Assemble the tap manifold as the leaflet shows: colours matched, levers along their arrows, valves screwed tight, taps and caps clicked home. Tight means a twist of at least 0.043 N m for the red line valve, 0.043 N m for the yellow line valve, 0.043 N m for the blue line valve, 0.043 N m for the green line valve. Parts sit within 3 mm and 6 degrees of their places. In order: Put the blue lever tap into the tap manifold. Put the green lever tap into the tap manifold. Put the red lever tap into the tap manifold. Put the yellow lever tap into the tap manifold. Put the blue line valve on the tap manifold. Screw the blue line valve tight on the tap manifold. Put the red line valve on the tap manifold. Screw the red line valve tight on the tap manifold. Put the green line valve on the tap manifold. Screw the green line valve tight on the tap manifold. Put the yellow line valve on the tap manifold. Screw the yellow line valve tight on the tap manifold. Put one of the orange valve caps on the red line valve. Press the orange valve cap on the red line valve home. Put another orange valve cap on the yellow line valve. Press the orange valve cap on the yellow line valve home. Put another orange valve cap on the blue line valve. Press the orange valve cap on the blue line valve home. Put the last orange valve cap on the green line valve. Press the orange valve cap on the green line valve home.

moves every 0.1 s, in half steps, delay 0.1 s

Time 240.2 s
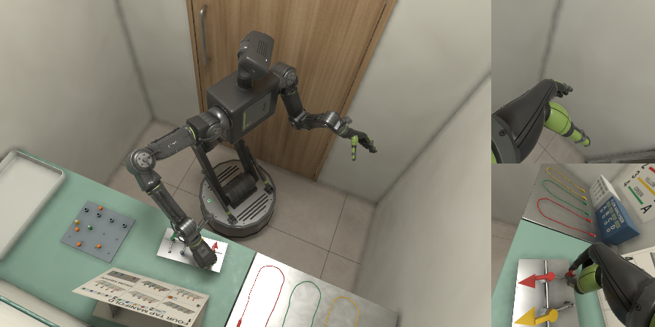C560 R472872350500600500563500422001t515535624i516558626m506544564r490541557l478541552e415781415 L645841460533549420410492458096t515512623i521394624m504394625r487393622l472396602e582873533

R498498504500548500500m500501499r499502499l500501499e482540507
R498498502500566502500
R500498502498582502500
R500498502498590502500
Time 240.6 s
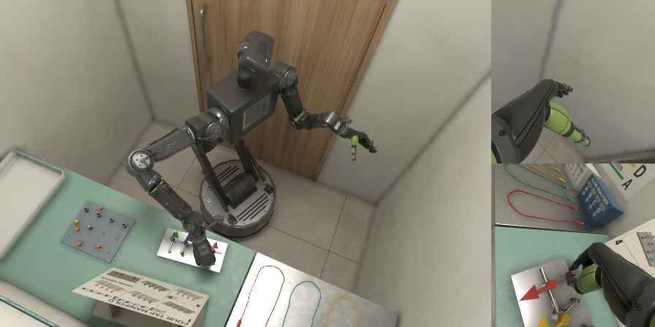C560 R472873350500600500538500408002t514535624i516558626m506545562r490543556l478541551e412787415 L645841460533549420410492458096t515512623i521394624m504394625r487393622l472396602e582873533

R500498502498594500500
R500498502498594500500
R500498502500592500500
R500498502502588500500
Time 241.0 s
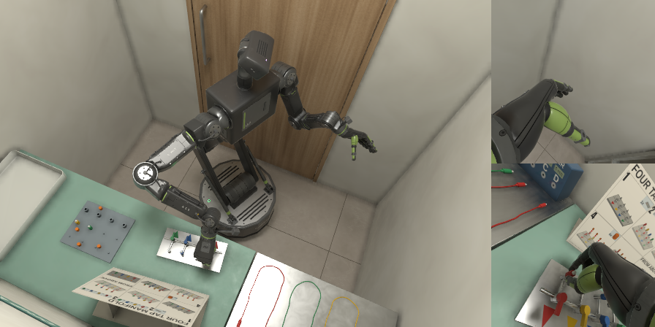C560 R472873350499600499465499406002t515535624i516558626m506545562r489543556l478542550e416804410 L645841460533549420410491458096t515512623i521394624m504394625r487393622l472396602e582873533

R500498504502574502500
R500498504500544502500
R500498504500518502500t503515495i503485494
R500496504500506500500t503510497i502490496
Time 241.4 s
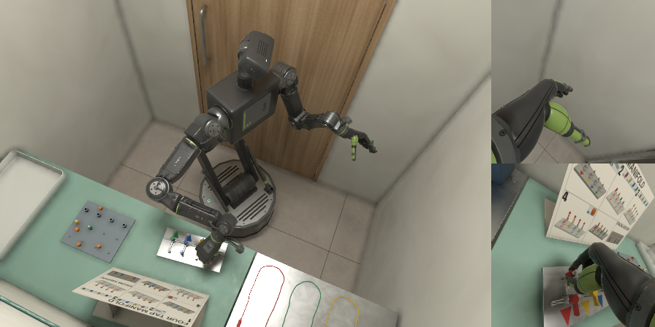C560 R472873350498600500424499435002t515534624i516557626m506545562r489543556l478542550e426820405 L645841460533549420410492458096t515512623i521394624m504394625r487393622l472396602e582873533

Rt502507498i501492497
R500498502500502500500m500500501r500500501l501500501
hold
hold
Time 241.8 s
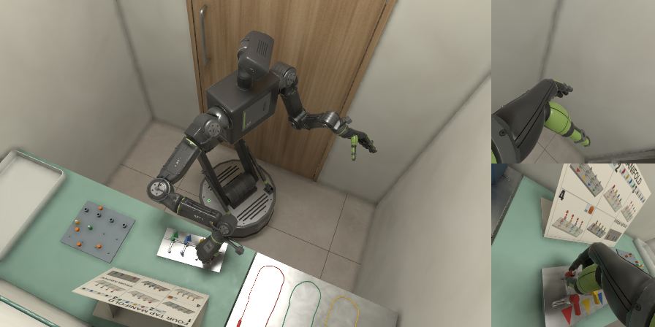C560 R472873350498600500422499437003t515533624i516558625m506545562r489543556l478542551e427821405 L645841460533549420410492458096t515512623i521394624m504394625r487393622l472396602e582873533

R500494504t501505499i501495499
R500492504502498498500t500501500i500499500r500500499
Rt500498500i500501500l500500499
R500496504500494500500t500496500i499503500
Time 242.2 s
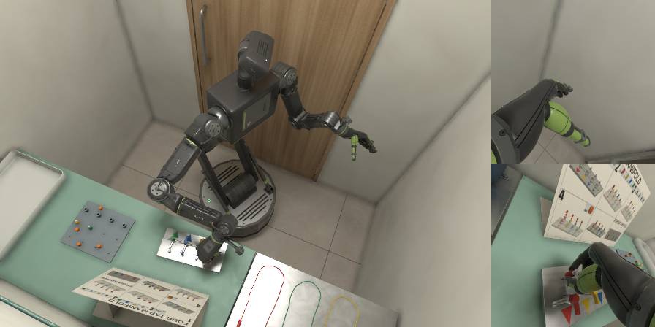C560 R472873350499600501422499437004t515533624i516559626m506545563r490543556l478542551e426821405 L645841460533549420410492458096t515512623i521394624m504394625r487393622l472396602e582873533

R500498502500458500500t500493500i499508499m500499501r500499501l500499501
R500498502500418500500t500495500i499508499m500498504r500498504l500498504
R498496504500398500500i500505500m500499503l501497504
R500496504500394498500m500499507r500498506l501499505
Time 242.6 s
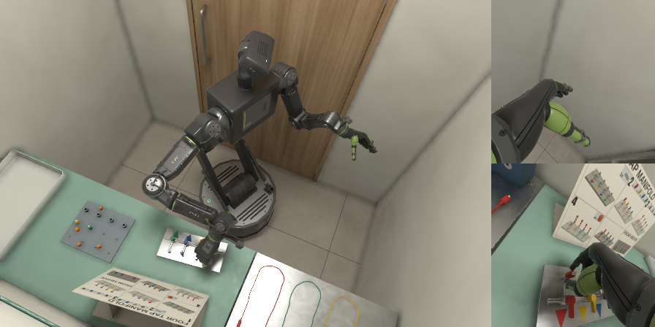C560 R472873350498600501444500417013t515527625i515565625m507544565r490542557l478541552e420813408 L645841460533549420410491458096t515512623i521394624m504394625r487393622l472396602e582873533

R502496504500394498500r500499505e469388535
R504498504502398498500m500500504r500500504l501500503
R502496502500420498500m500501503r500500502
R500494500498444498500m500500502r500500502l500500502
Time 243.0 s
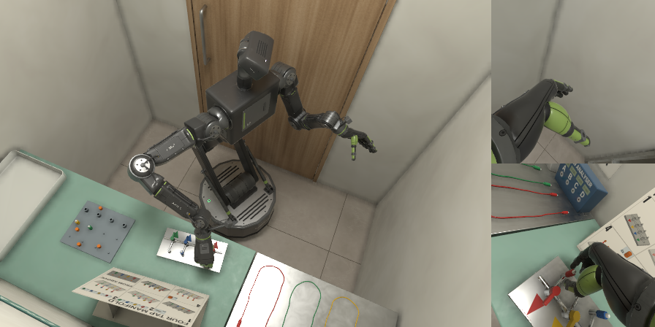C560 R472873350498600501518502402014t515526624i515567626m507543571r490540564l479539557e412790414 L645841460533549420410491458096t515512623i521394624m504394625r487393622l472396602e582874532

R500496502500454498500m500500502
R500496502500458498500m500500502
R500496502500458500500
R500496502500460500500
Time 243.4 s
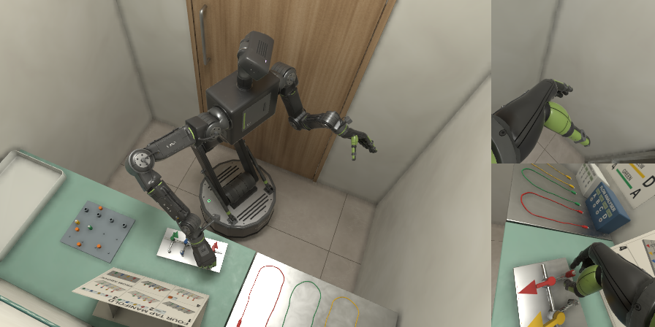C560 R472873350499600501553501415014t515526624i515567626m507543573r490540566l478539559e413784416 L645841460533549420410492458096t515512623i521394624m504394625r487393622l472396602e582874532

R500496502500460500500e498508498
R500498504498460498500
R502498504500460498500
R502498504500462500500
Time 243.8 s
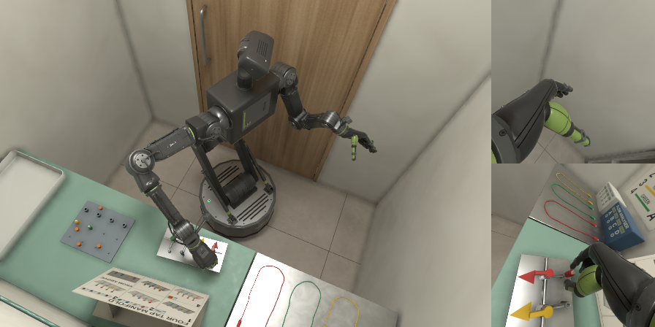C560 R471872350499600500575500434014t515526624i515567626m507543574r490540566l478539559e413785415 L645841460533549420410492458096t515512623i521394624m504394625r487393622l472396602e582873533

R502498504500450500500
R502498504500430500500
R504496502500430500500
R502496502500456500500
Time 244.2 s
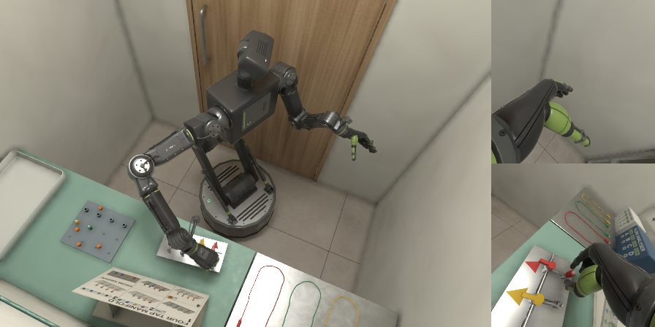C560 R472873350500600500594500466014t515526624i515567626m507543574r490540566l478539559e412795414 L645841460533549420410491458096t515512623i521394624m504394625r487393622l472396602e582873533

R500496502500482500500
hold
hold
R500498504
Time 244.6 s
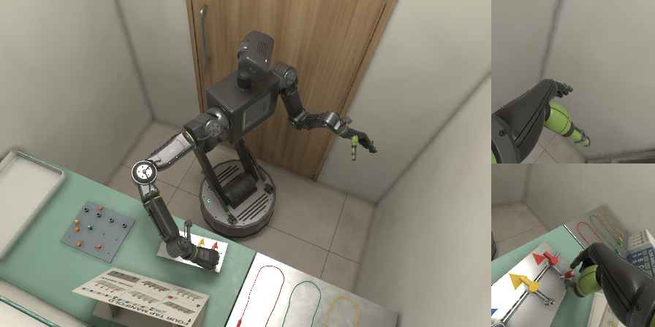C560 R472872350500600500599500487014t515526624i515567626m507543574r490540566l478539559e414799412 L645841460533549420410491458096t515512623i521394624m504394625r487393622l472396602e582873533

hold
hold
hold
Rt500505500i500494500
R498498502
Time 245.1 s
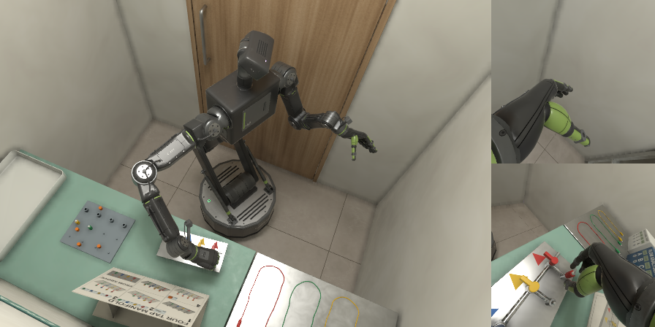C560 R472873350500600500599500486014t515526624i515567626m507543574r490540566l478539559e414799412 L645841460533549420410492458096t515512623i521394624m504394625r487393622l472396602e582873533

Rt500505500i501493500
Rt500504500i501493500
Rt500504500i501493500
Rt500504500i500498499
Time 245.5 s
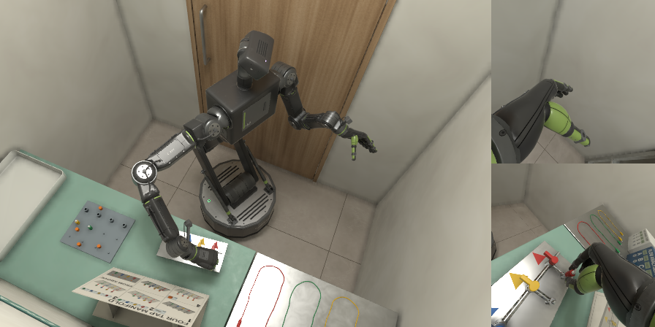C560 R472873350500600500599500486004t515532624i516560626m507543574r490540566l478539559e414799412 L645841460533549420410492458096t515512623i521394624m504394625r487393622l472396602e582873533

Rt500502499i501494498
Rt501509497i502488496m500500498r500500499l501500499
Rt501515495i503482494m500500497r500500497l501500497
Rt501517494i503480492m500500497
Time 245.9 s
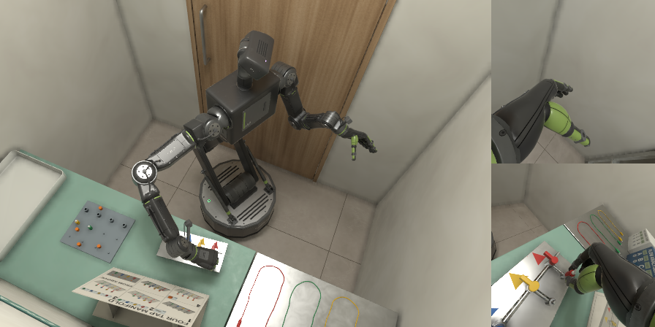C560 R472873350500600500599500486002t516534624i516558626m507543573r490540565l479539559e414800412 L645841460533549420410492458096t515512623i521394624m504394625r487393622l472396602e582873533

R500496504498514500500m500500497r500500497l501500497
R498498504500546500500m500500497r500500497l501501498
R498498504500570500500m500500497l501501498
R498498504500564500500m500500497r500500497l500500498
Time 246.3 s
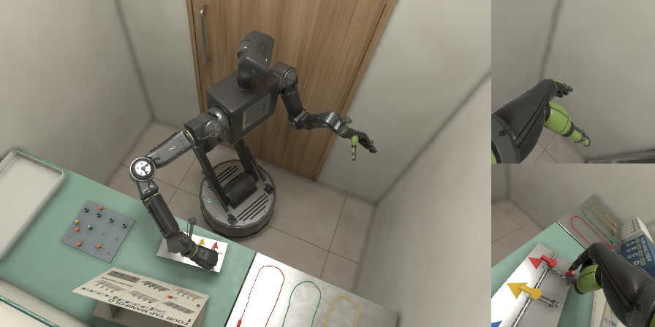C560 R472873350500600501594500465001t515534624i516557626m507544570r490540561l479540555e413796413 L645841460533549420410491458096t515512623i521394624m504394625r487393622l472396602e582873533

R498496504500548500500
R498498502500540500500t503516495m500500497r500501497l500500498
R498498502498538502500
R498496504498538502500m500500497r500501498l500501498
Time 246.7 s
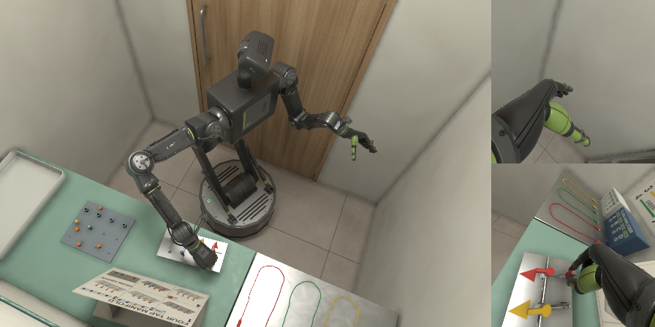C560 R472873350500600500575500434001t515534624i516557626m507544566r490541558l479540553e412787415 L645841460533549420410492458096t515512623i521394624m504394625r487393622l472396602e582873533

R498498504500536500500
R498498504500534500500
R498498504500536500500m500501498r500501499l500501499e498504502
R498498504500536500500
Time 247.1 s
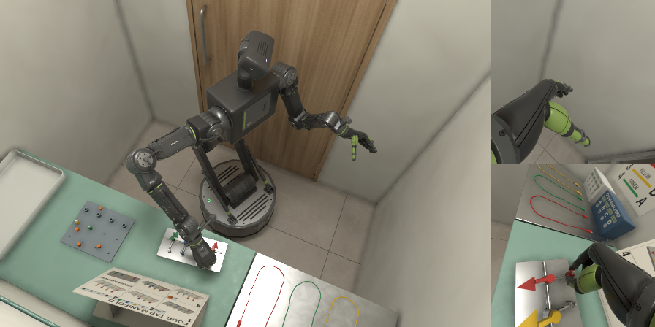C560 R472873350500600500556500417001t515535624i516558626m507544564r490541557l478541551e415780414 L645841460533549420410491458096t515512623i521394624m504394625r487393622l472396602e582873533

R498496504498536500500e484534507
R498498502498536502500r499501499
R500498502500552502500
R500498504500578500500
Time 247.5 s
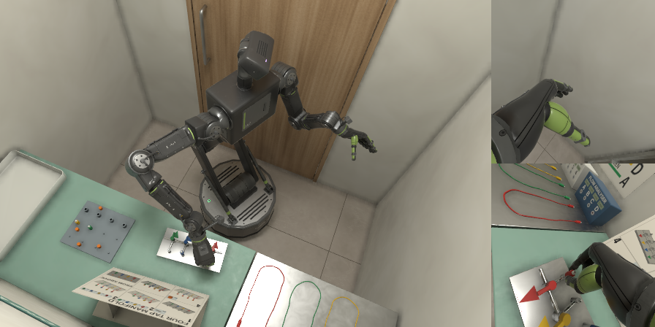C560 R472873350500600500531500405002t515535624i516558626m507545563r490542556l478542551e412786416 L645841460533549419410492458096t515512623i521394624m504394625r487393622l472396602e582873533

R500498502498596500500
R500498502498602500500
R500498504500600500500
R500498504500594502500e555602464
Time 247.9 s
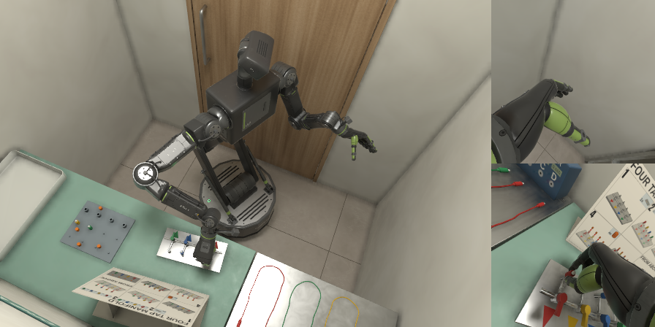C560 R472873350500600500462500407002t515534624i516557626m507545563r490543556l478542551e415801411 L645841460533549420410492458096t515512623i521394624m504394625r487393622l472396602e582873533

R500496504500570502500
R500496504502536502500
R500496504502514500500
R500496504500506500500
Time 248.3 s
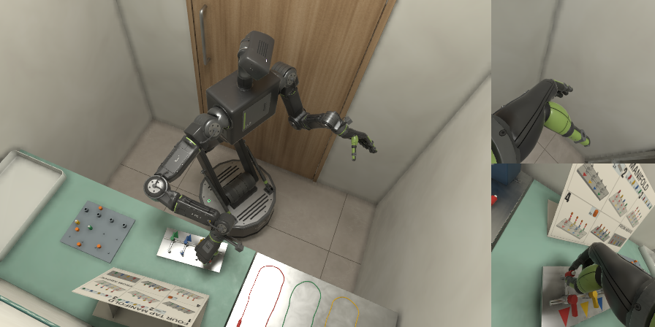C560 R472873350499600501428500431002t515534624i516557626m507545563r490543556l478542551e424816406 L645841460533549420410492458096t515512623i521394624m504394625r487393622l472396602e582873533

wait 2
Rt501512496i502487496
R500494502t500503499i500496499
Rt500499500i500501500
R500496504500492500500t500497500i500503500
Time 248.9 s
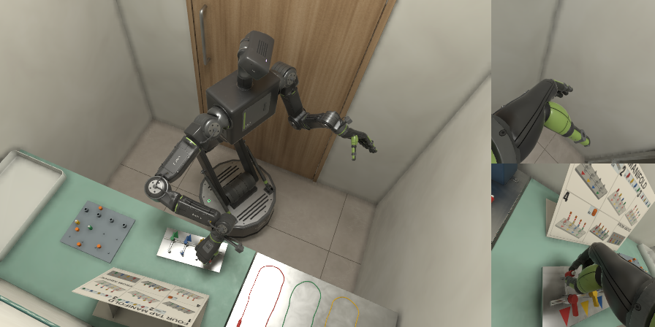C560 R472873350499600501427500432003t515533624i516558626m507545562r490543556l478542551e424817405 L645841460533549420410491458096t515512623i521394624m504394625r487393622l472396602e582873533

R500496502500460500500t500495500i499506499m500500501r500500501
R500498502500426500500t500492500i499510499m500500502r500497503l500499501
R498498504500408500500t500496500i499507499m500499507r500498506l501498505
R500496504500404500500i500503500m500499504r500499504l500499504
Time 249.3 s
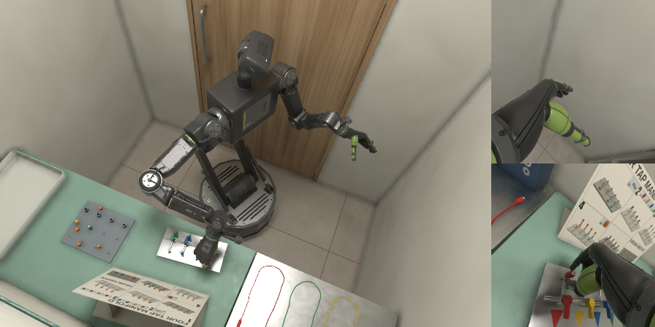C560 R472873350499600501448500414011t515528625i515564625m507545563r490542557l478541551e419810408 L645841460533549420410491458096t515512623i521394624m504394625r487393622l472396602e582873533

R502496504502404500500m499499507r500500506l501499506
R502498504502406498500m499500505r500501504
R500496502500422498500m499500505l501499504
R498496502498438498500m500500502r500500502l500500502
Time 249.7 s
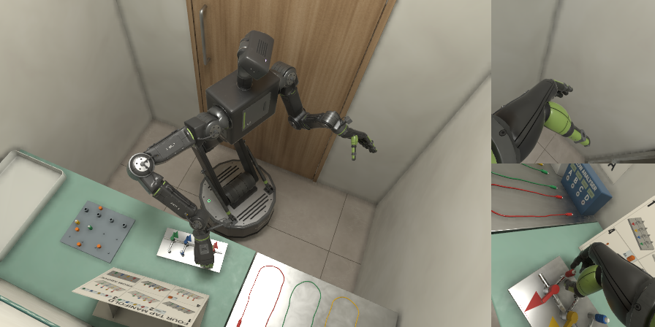C560 R472873350499600501523501403014t515527624i515567625m506543572r490541564l479539558e412790414 L645841460533549420410492458096t515512623i521394624m504394625r487393622l472396602e582873533

R500496502500448498500m500500502
R500496502500452498500
R500496502500456500500
R500496502498458500500
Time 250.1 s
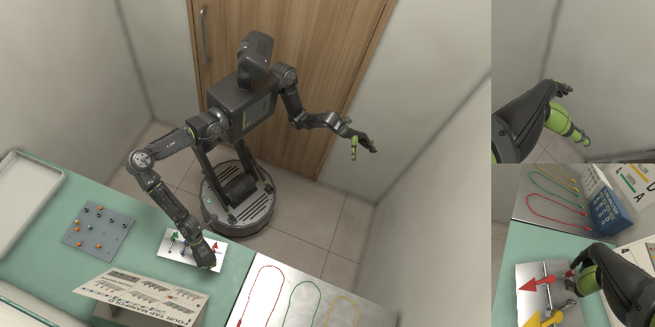C560 R471873350499600501558501418014t515527624i515567625m506543574r490540566l478539559e413784415 L645841460533549420410492458096t515512623i521394624m504394625r487393622l472396602e582873533

R500498502500460500500
R500498504500460498500
R502498504500456498500
R502498504500444500500
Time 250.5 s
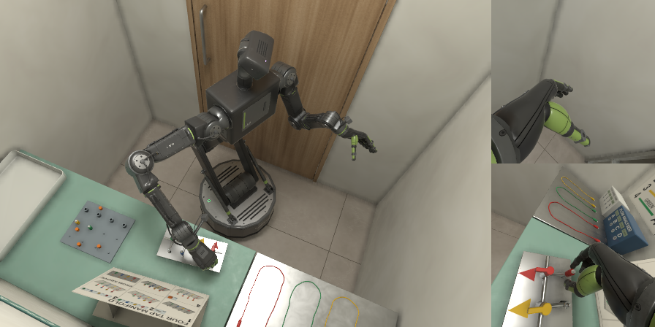C560 R471873350500600500579500439014t515527624i515567625m506543574r490540566l478539559e412787416 L645841460533549420410491458096t515512623i521394624m504394625r487393622l472396602e582873533

R504496504500434500500
R504496504500428500500
R502498502500420500500
R500498502500434500500
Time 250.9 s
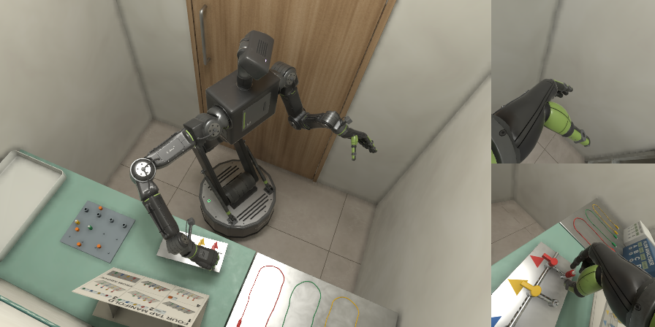C560 R472873350500600500599500483014t515527624i515567625m506543574r490540566l478539559e413797413 L645841460533549420410491458096t515512623i521394624m504394625r487393622l472396602e582873533

R500498504500462500500
R498496504500484500500
R498496504
hold
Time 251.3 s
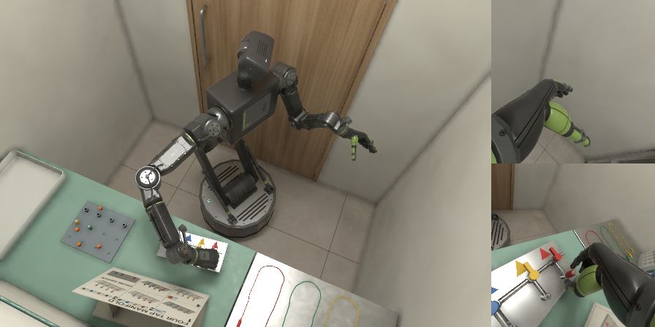C560 R472873350500600501600500510014t515527624i515567625m506543574r490540566l478539559e417805409 L645841460533549420410492458096t515512623i521394624m504394625r487393622l472396602e582873533

hold
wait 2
Rt500505500i500495500
hold
R502496502t500505500i500495500
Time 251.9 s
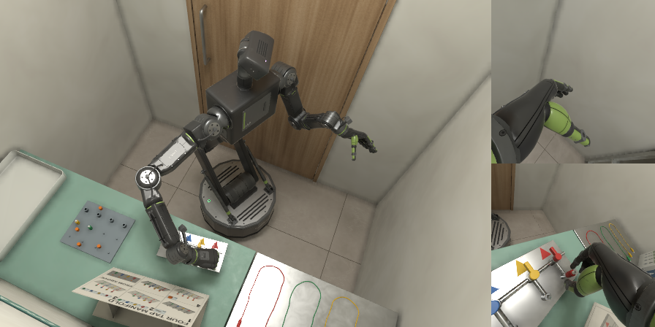C560 R472873350500600501600500509012t515527624i515566625m506543574r490540566l478539559e417805409 L645841460533549420410492458096t515512623i521394624m504394625r487393622l472396602e582873533

Rt500505500i500495500
Rt500504500i501495500
Rt500505500i501494500
Rt500501499i500498499
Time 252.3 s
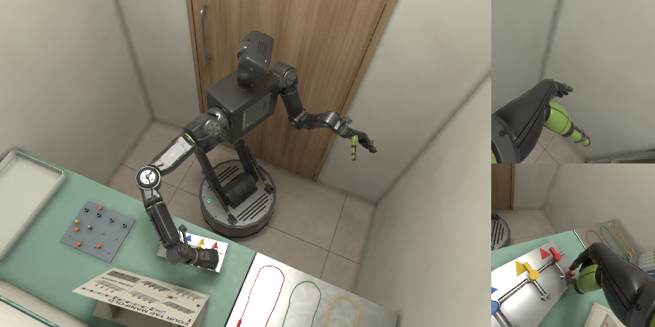C560 R472873350500600501600500509004t515533625i516560626m506543574r490540566l478539559e417806409 L645841460533549420410492458096t515512623i521394624m504394625r487393622l472396602e582873533

Rt501508497i501493497m500500499r500500499l501500499
Rt501514495i502487495m500500497r500500497l501500497
Rt502518494i503483494
R500498504498506500500m500500497r500500497l501500497
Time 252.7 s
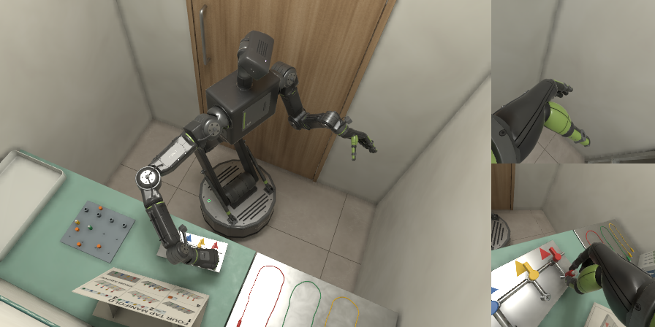C560 R472873350500600501600500509002t515534624i516558625m506543573r490540564l479539558e417806409 L645841460533549420410492458096t515512623i521394624m504394625r487393622l472396602e582873533

R500498504498536500500m500500497r500500497l501500498
R500498504500570500500i502485494m500500497l500500498
R498498504500584500500m500500497r500500497l500500498
R498498502500584500500
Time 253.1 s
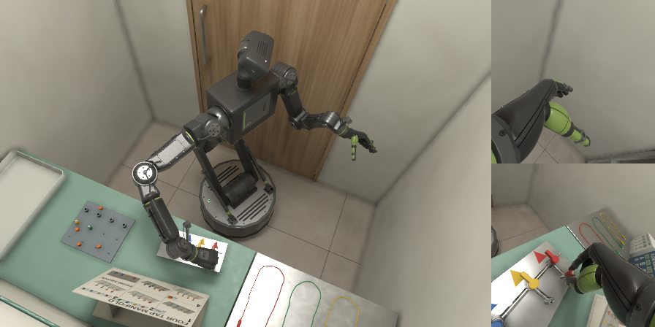C560 R472873350500600500599500483001t515534624i516558625m506544569r490540561l479539555e414799412 L645841460533549420410491458096t515512623i521394624m504394625r487393622l472396602e582873533

R498498502500566500500m500500497r500501497l500501498
R500498502498546500500e504458504
R500498502498536500500i503484494m500500497r500501498l500501498
R498498502500532500500
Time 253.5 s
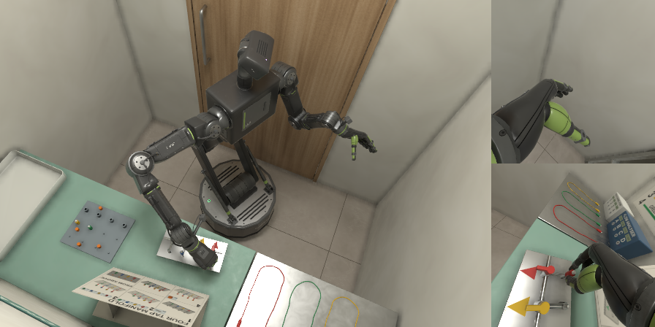C560 R472873350500600500579500439001t515535624i516558625m506544566r490541558l479540553e412787415 L645841460533549420410492458096t515512623i521394624m504394625r487393622l472396602e582873533

R498498502500532500500m500501498r500501499l500501499
R500498504500532500500e520464491
R500498504500534500500
R500498502500538500500m500501499r499501499e490516506
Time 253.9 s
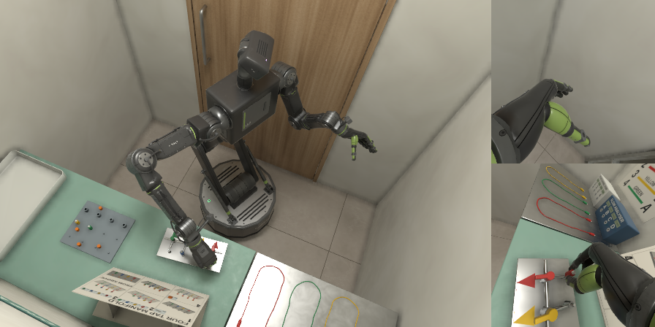C560 R472873350500600500563500422001t515535624i517558625m506545564r490542557l478541551e416779414 L645841460533549420410491458096t515512623i521394624m504394625r487393622l472396602e582873533

R500498502500540500500
R498498502498538500500
R498498502498542500500t506516495
R500498502500562500500
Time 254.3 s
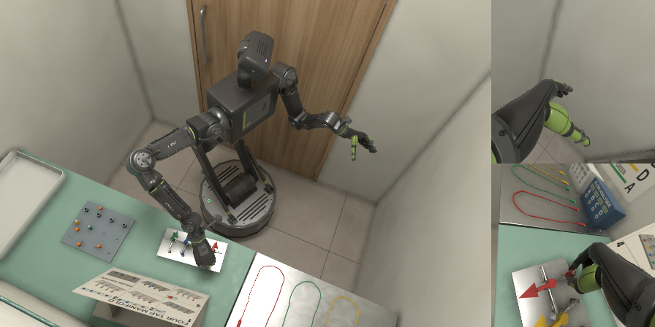C560 R472873350500600500540500408002t513535624i517558625m506546563r489542556l478541551e414783415 L645841460533549419410492458096t515512623i521394624m504394625r487393622l472396602e582874533

R500498502500582502500
R500498502498586502500
R498498502498576500500t508517494r500501500
R498498502500550500500
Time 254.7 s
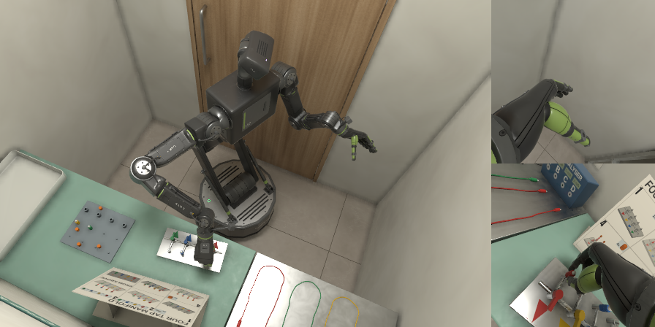C560 R472873350499600500488500401002t512535624i517557625m506546563r489542556l478541551e414796412 L645841460533549420410491458096t515512623i521394624m504394625r487393622l472396602e582874533

R498498504502524502500
R498498504500508502500t512517494i501487494
R500498504500502500500
hold
